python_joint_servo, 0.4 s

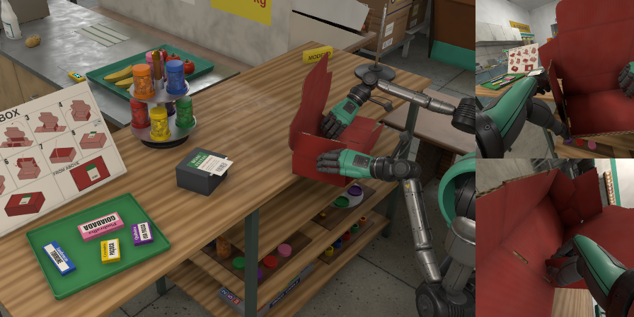R joints 60 30 -39 64 94 -77 -99, 617 -140 909, 39 23 -89, -28 95 13, 0, tips 17 33 123, 21 47 124, 5 42 123, -11 43 119, -28 49 109. L joints 3 8 -34 137 -36 -72 64, 462 65 974, 59 -27 -76, -77 -48 -43, 96, tips 13 11 123, 21 -97 126, 4 -103 125, -12 -103 122, -28 -103 103. Torso joints 257. Base. Camera -114 1103 1820, 56 -60 -58, -73 -68 -1
right.servo_j([1.044, 0.524, -0.679, 1.124, 1.634, -1.335, -1.728])
right.gripper.move(0.000)
right.move_thumb(0.017, 0.033, 0.123)
right.move_index(0.021, 0.047, 0.124)
right.move_middle(0.005, 0.042, 0.123)
right.move_ring(-0.011, 0.043, 0.119)
right.move_little(-0.028, 0.049, 0.109)
left.servo_j([0.055, 0.137, -0.588, 2.391, -0.620, -1.263, 1.124])
left.gripper.move(0.096)
left.move_thumb(0.013, 0.011, 0.123)
left.move_index(0.021, -0.097, 0.126)
left.move_middle(0.004, -0.103, 0.125)
left.move_ring(-0.012, -0.103, 0.122)
left.move_little(-0.028, -0.103, 0.103)
torso.move(0.257)
base.move(0.000, 0.000, 0.000)

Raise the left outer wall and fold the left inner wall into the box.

right.servo_j([1.044, 0.508, -0.678, 1.080, 1.644, -1.340, -1.757])
right.move_thumb(0.020, 0.065, 0.108)
right.move_index(0.018, 0.029, 0.116)
right.move_middle(0.005, 0.036, 0.118)
right.move_ring(-0.011, 0.043, 0.120)
left.servo_j([0.175, 0.217, -0.636, 2.295, -0.635, -1.245, 1.235])
left.gripper.move(0.077)
left.move_thumb(0.015, 0.004, 0.125)
left.move_index(0.021, -0.089, 0.126)
left.move_middle(0.004, -0.089, 0.125)
left.move_ring(-0.012, -0.089, 0.122)
left.move_little(-0.028, -0.091, 0.109)
torso.move(0.256)
